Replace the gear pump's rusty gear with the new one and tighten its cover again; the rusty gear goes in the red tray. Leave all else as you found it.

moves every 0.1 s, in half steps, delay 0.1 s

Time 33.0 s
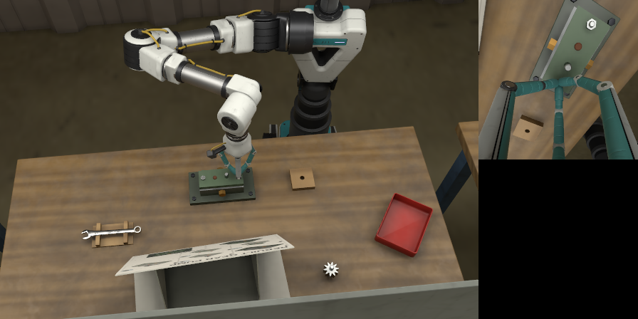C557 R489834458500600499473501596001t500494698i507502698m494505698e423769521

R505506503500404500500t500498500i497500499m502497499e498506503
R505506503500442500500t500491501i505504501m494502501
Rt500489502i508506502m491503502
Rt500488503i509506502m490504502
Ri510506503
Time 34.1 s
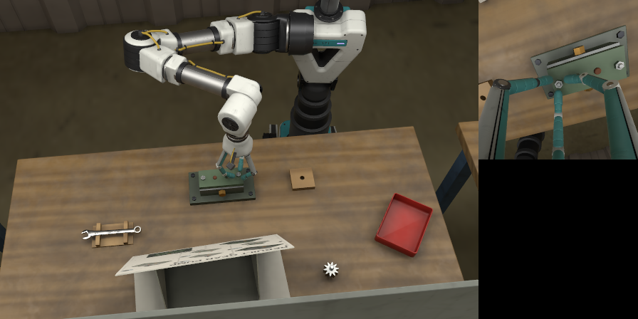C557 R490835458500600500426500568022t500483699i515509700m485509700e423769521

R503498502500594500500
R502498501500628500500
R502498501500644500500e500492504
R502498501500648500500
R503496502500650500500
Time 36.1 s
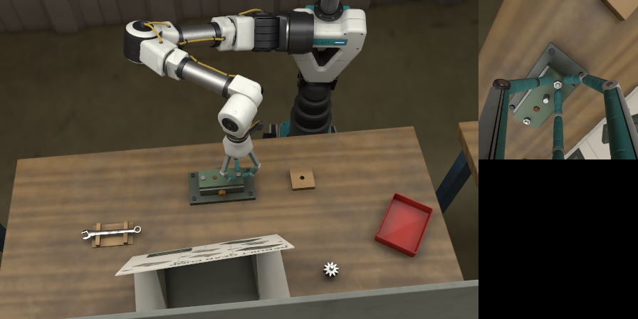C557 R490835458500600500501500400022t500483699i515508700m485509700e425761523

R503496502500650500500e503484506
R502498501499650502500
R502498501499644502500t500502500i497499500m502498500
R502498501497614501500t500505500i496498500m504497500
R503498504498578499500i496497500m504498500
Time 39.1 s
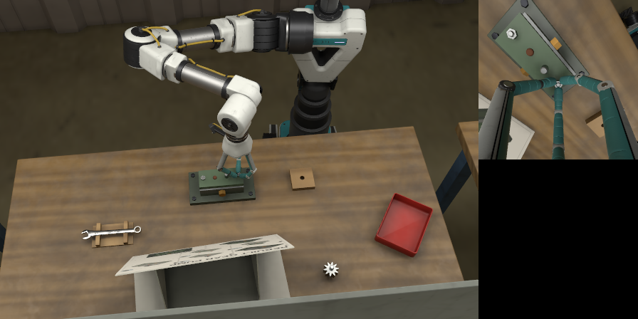C557 R489835458500600500579500561008t500490699i510504700m491505699e424766521

R505498503500350500500
R505498503500350500500
R505498503500348500500e495516502
R505498503500348500500i485494494m512493495
R505498503500348500500e496510503
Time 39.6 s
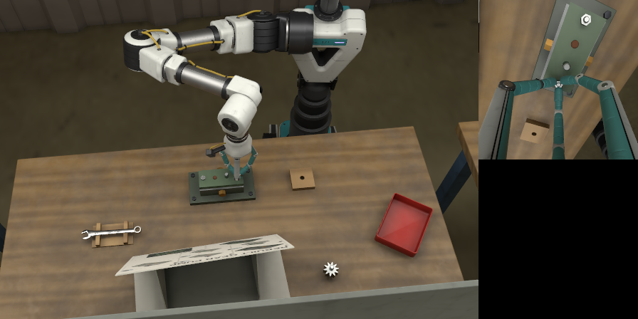C557 R490834458500600500484500599008t500490699i510504700m491506699e424768521

R503498502500368500500t500505498i492496497m506496498
R503498504500404500500t500499500i500499500m501500500
R503498504500442500500i501500500m499500500
Rt500498500i501500500m499501500
Rt500498500i502501500m498501500
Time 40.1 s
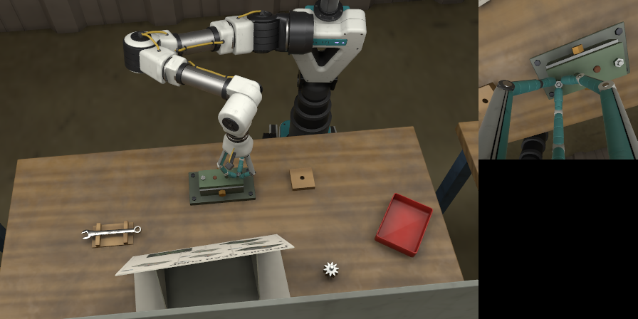C557 R490835458500600500427500568012t500488699i512506700m490506700e423770520

Rt500497500i502501500m498502500
Rt500496500i504503499m496502499
Ri502502499
R502498501500508500500t500498500m498500500
R502498501500548500500
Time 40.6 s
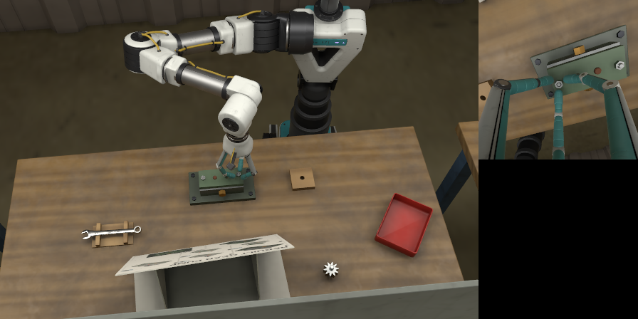C557 R490835458500600500427500568021t500484699i515508699m486509699e423770520

R503498502500594500500e500494504
R503496502500628500500
R503496502500644500500
R501498503499648502500e498492508
R502498501499650502500
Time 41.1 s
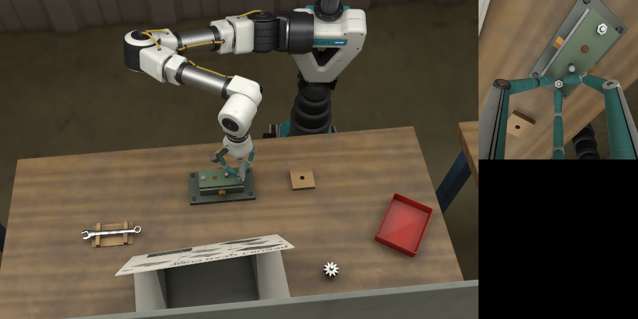C557 R490835458500600500501500600021t500484699i515508699m486508699e424768521

R502498501499650502500
R503498502500650500500e500494504
R502498501500650500500
R503496504498652499500e500490509
R503496502498652499500
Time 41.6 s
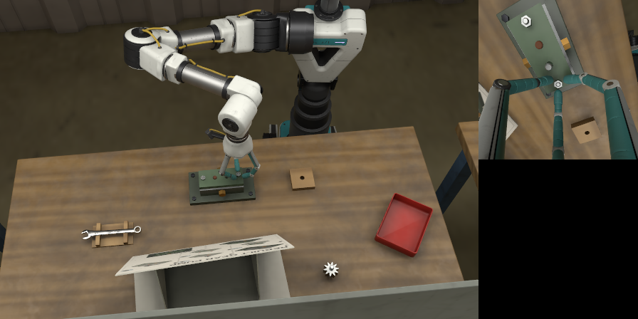C557 R490835458500600500588500547021t500484699i515508699m486508699e424766521

R503498504500652500500e501488507
R502498501500650500500
R502498501500650500500
R502496501500650500500e499494506
R501498503500652500500
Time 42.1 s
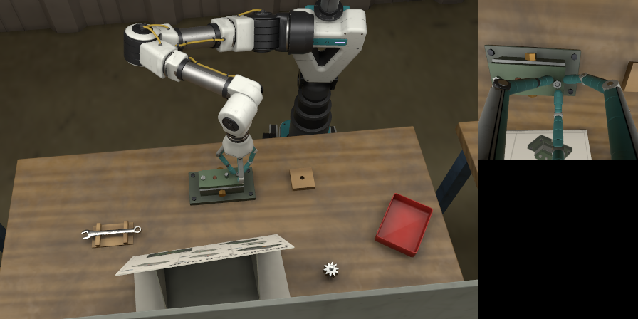C557 R490835458500600500583500445021t500484699i515508699m486508699e424764522

R502496501500652500500e501488507
R503496502500650500500
R503496502500650500500e501488507
R503498502500650500500
R501498503500652500500e502490505
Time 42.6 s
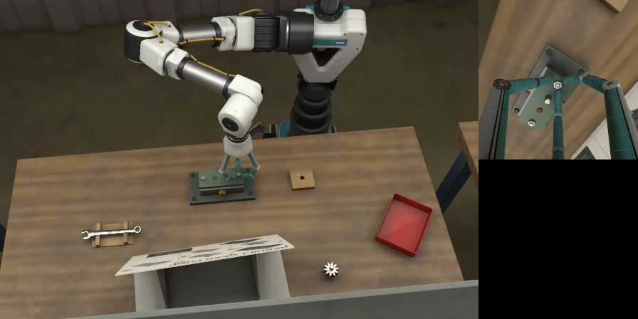C557 R490835458500600500491500400021t500484699i515508699m486508699e425761523

R501498503500652500500
R501496503497650501500e500490509
R503498502497644501500t500502500i498499500m502499500
R503498502500614500500t500504500i496498500m504498500e502490505
R503498502500578500500m504498500
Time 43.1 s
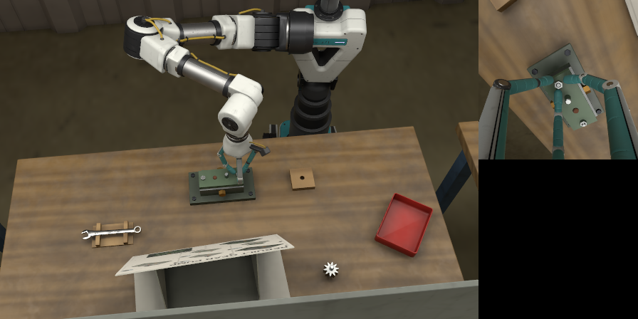C557 R490835458500600500410500456017t500485699i513507699m487507699e426758523

R502496501500542500500t500504500i496498500m504498500
Rt500504500i496498500m501500500
Rt500504500i496498500
Rt500499500i499500500m502499499
Rt500503498i494497497m508495497
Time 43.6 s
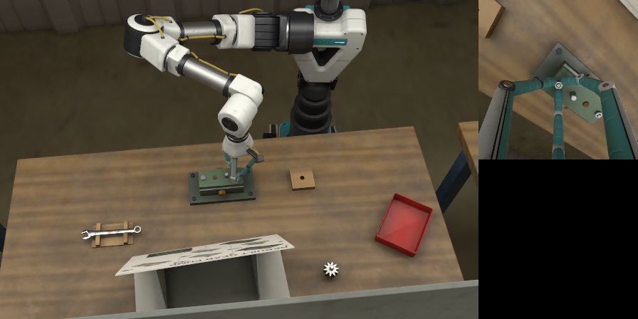C557 R490834458500600500404500473011t500489699i510506700m489507700e426757524

Rt500507497i490494495m512492495
R503498504500474500500m511493496
R503498502500428500500
R503498502500386500500m511495496e492516502
R503498502500362500500
R503496502500354500500t500507498i490494496m513494495e493518501
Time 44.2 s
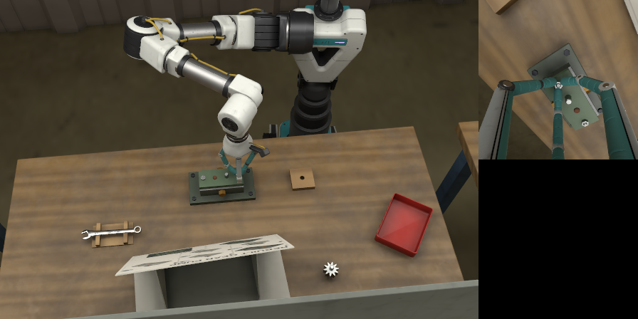C557 R490835458500600500430500429009t500490699i509505699m490506699e425759523

R502498501500350500500t500508498i489493496m514493495
R502498501500350500500t500509497i487492495m516492494e496514500
R503498502500348500500i488493495m516493494
R503496502500348500500t500510496m515493494
R503498502500348500500e496514500
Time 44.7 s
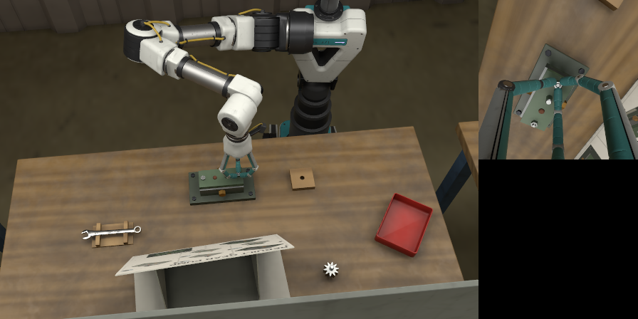C557 R490835458500600500529500404008t500490699i509505699m490505699e425762523

R503498502500350500500
R503498502500350500500
R503498502500350500500e496516500
R504498500500348500500
R504498500500348500500
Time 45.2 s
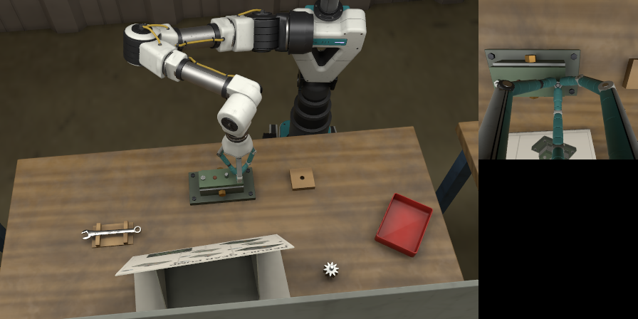C557 R489835458500600500595500469008t500490699i509504699m490505699e424764522

R504498500500350500500e496514500
R503498502500350500500
R503496502499350502500
R503498502499348502500e497510501
R503498502500348500500
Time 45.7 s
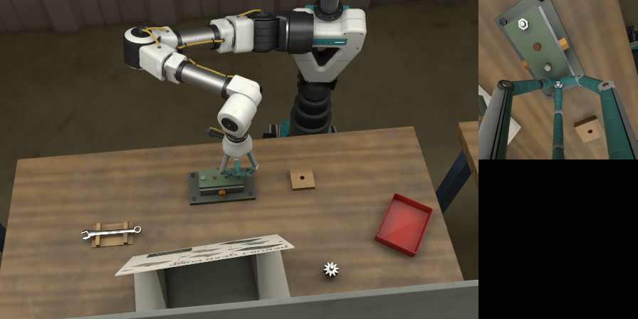C557 R489835458500600500564500577008t500490698i510504699m491505699e424767521

R505498503500348500500
R503498502500350500500e496512503
R503498502500350500500
R503498502500350500500
R503498502500368500500t500505499i493497498m506496498
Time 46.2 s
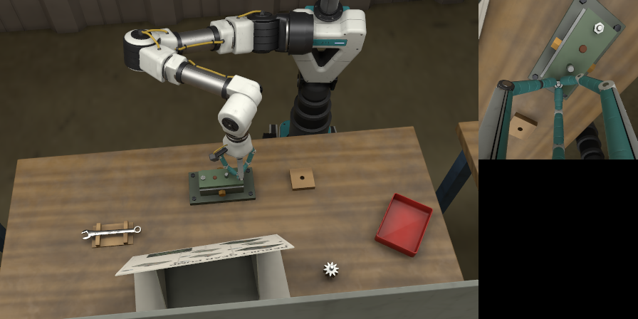C557 R490835458500600500463500593008t500490698i510504699m492506699e424769521

R503498502500404500500t500499500i499500500m500499500e496510503
R503498502500442500500i501500500m499500500
R503498502500472500500t500498500i501500500m499501500
Rt500498500i502500500m499501500
Rt500497500i502501500m498501500
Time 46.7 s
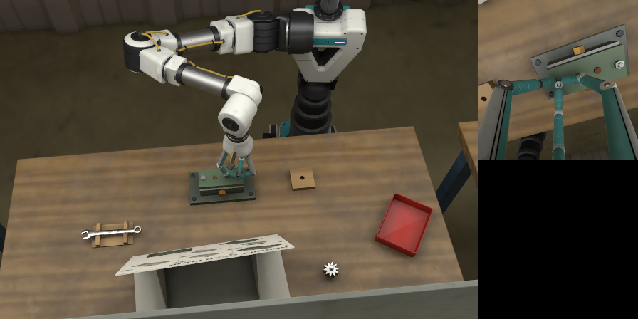C557 R490835458500600500426500568013t500488699i513506700m489507699e424769520

Rt500498500i502501499
Rm498501500
R501498503500508500500t500499501i501501500m498501500
R501498503500548500500t500498501m498501500
R503498504500594500500i500501501e498494508
R503496502500628500500i500501500m499500500
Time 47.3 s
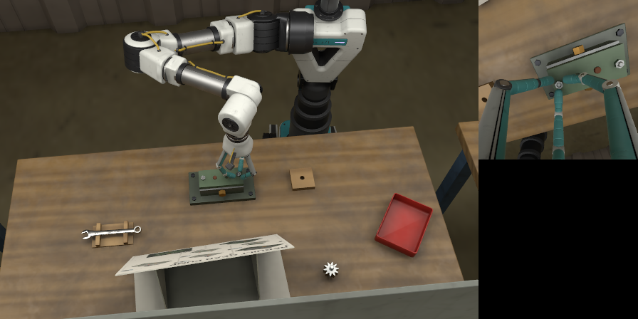C557 R490835458500600500436500577020t500484699i515507699m486509700e423769521

R503496502500644500500t500499500
R502496501500648500500
R502498501500650500500e499494506
R501498503499650502500
R503498504499650502500e501486507
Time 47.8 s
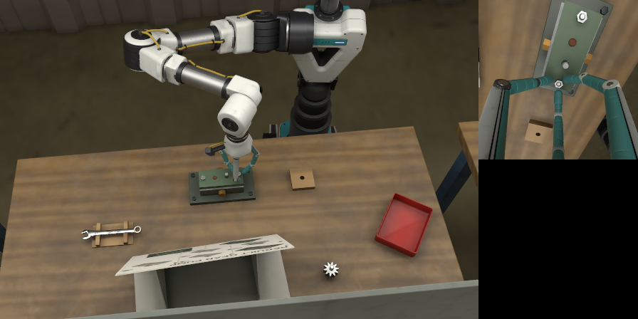C557 R490835458500600500522500598021t500483699i515508699m486508700e424768521

R503498502500650500500
R502498501500652500500
R502496501500652500500e500494504
R502496501500652500500
R503496502500650500500e502488505
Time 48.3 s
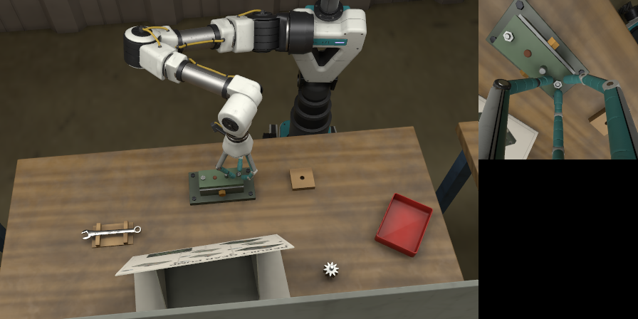C557 R490835458500600500599500516021t500483699i515508699m486508700e424765522

R503498502500650500500
R502498501500650500500
R501498503500652500500e498494508
R501498503500652500500
R503496502498650499500e501490507
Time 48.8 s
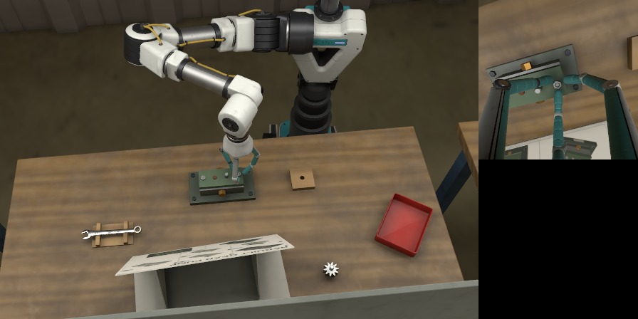C557 R490835458500600500561500421021t500483699i515508699m486508700e425763522

R503498502500650500500
R503498502500650500500e501488507
R503498504500652500500
R501496503500652500500e502486508
R501496503499650502500
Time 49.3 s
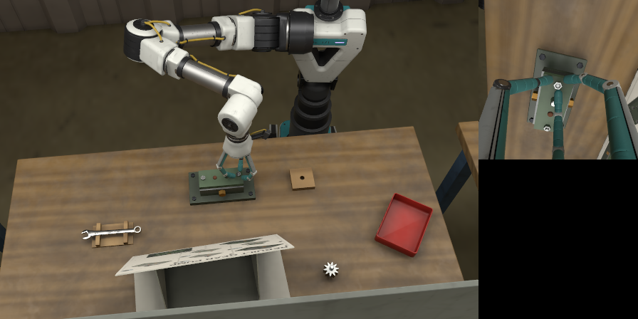C557 R490835458500600500459500409021t500483699i515508699m486508700e425760523

R502496501499644502500t500503500i498499500m502498500
R503498502498614499500t500505500i496498500m504497500
R503498502498578499500t500505500m504497500e499496506
R502498501500542500500t500505500i496498500m505498500
Rt500505500i496498500m501500500
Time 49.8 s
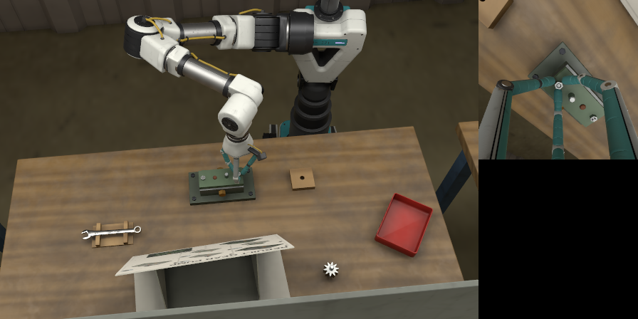C557 R490835458500600500405500469013t500488699i512506699m489506700e426757524

Rt500501500i496498500
Rt500503498i496498498m506496497
Rt500507497i491495496m513492495
R503498504t500508497
R503496504500474500500m511494496
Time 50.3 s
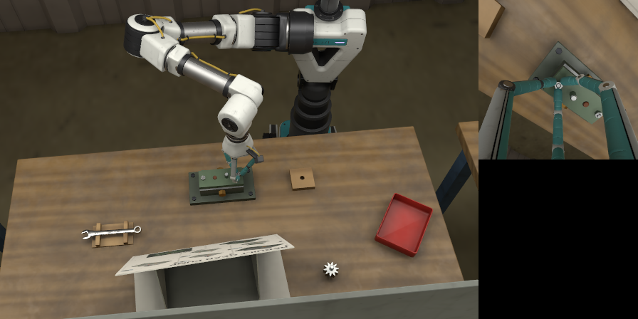C557 R490835458500600500404500473009t500490699i510506699m490505699e426757523

R503496502500428500500
R503494502500386500500e493516501
R503494502500362500500
R503494502498354499500e494514503
R502494501500350500500t500508497i490493496m513493495
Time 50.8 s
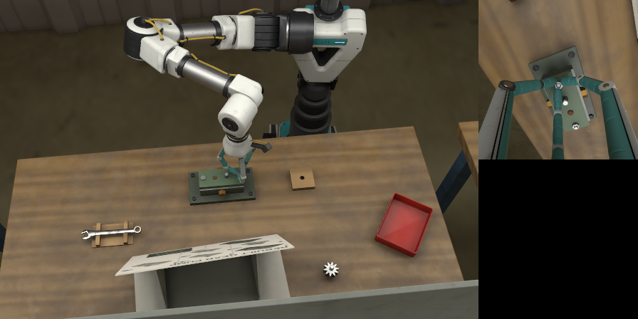C557 R490834458500600500446500416009t500490699i509506699m489505700e425759523

R502492501500350500500t500510497i489492495m515493494
R502494501500348500500t500510496i488492495m516493494e494520499
R503494502500348500500
R503494502500348500500t500511496e496514500
R504494500500350500500i488494495
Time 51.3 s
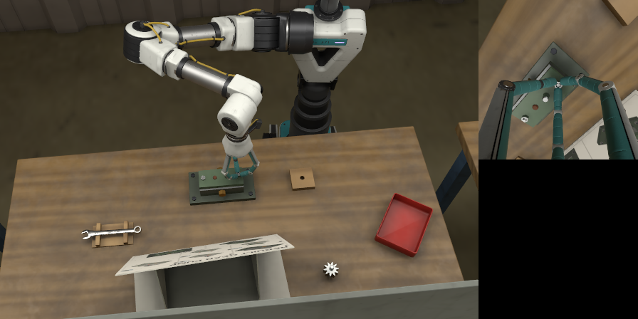C557 R489834458500600500549500413008t500490699i509505699m490505700e425763522

R504494500500350500500e496514500
R504494500500350500500
R504494500500350500500e494512503
R504494500500348500500
R505492503500348500500
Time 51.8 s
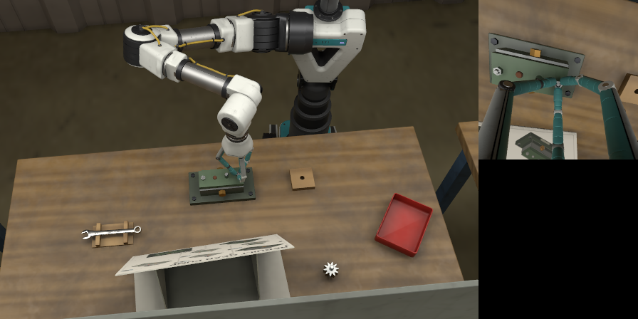C557 R489834458500600500600500501008t500490699i510505699m491505699e424765522

R505494503500348500500t500511496m513493494e497510501
R505494503500350500500
R505494503500350500500
R505494503500350500500e494514503
R505494503500348500500
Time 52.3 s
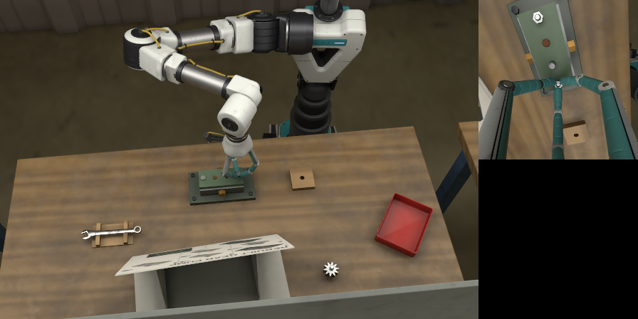C557 R489834458500600500547500588008t500490699i510505699m491505699e424767521

R505492503500348500500
R505494503500348500500e497510501
R503498502500350500500i486494495m512491495
R503498502500370500500
R503498504500404500500
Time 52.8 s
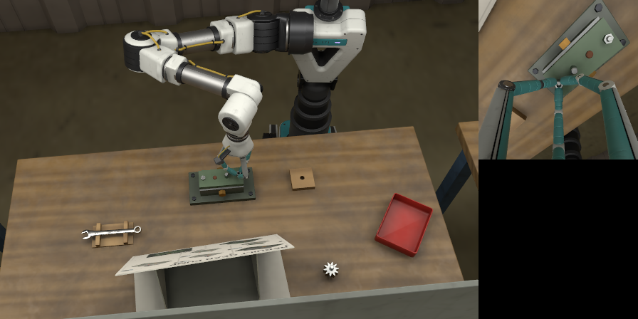C557 R490834458500600500446500584008t500491699i510505699m491506699e424769520

R501498503500442500500
hold
Rt500506498i490496496m508493496
R503498502500496500500
hold
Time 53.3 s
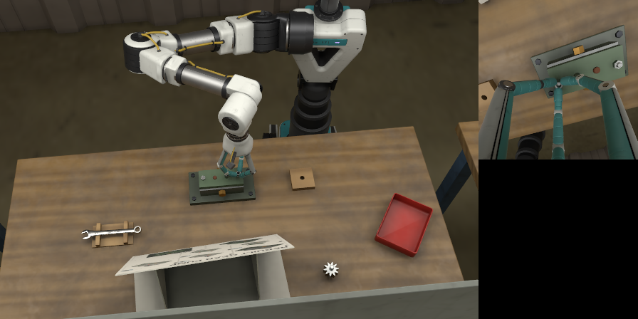C557 R490834458500600500427500568009t500490699i510505699m490505699e423770520

Ri491496496m509493496
R503494502t500508498i490495496m511492496
R503480502500502500500i489494496
R503466502500506500500m512492495e502484505
R507464499500516500500
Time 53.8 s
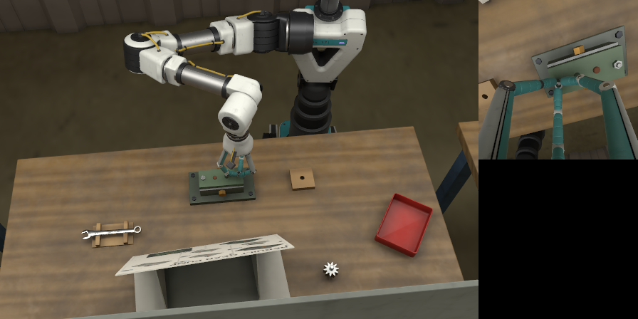C557 R490832458500600500427500568009t500490699i509505699m490505700e424769520

R511470497500528500500t500509497
R522484494500556500500
R530490487500584500500
R541496484500608500500e518478476
R546498480500622500500i488494495m513492494e524474470
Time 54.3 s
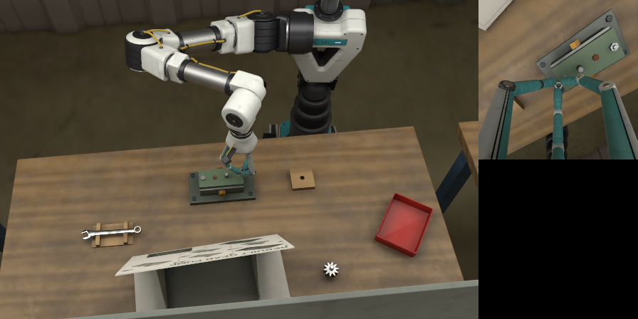C557 R494828456500600500462500593009t500490699i510505699m490505699e427765517

R547498481499628502500t500511496i487493495m515491494e525470471
R548496479499632502500t500512496i485492494m516490493e530470466
R550496480498634499500t500513495i484491493m517489492e531470469
R550498480498634499500e530472471
R547498481498634499500e532472472
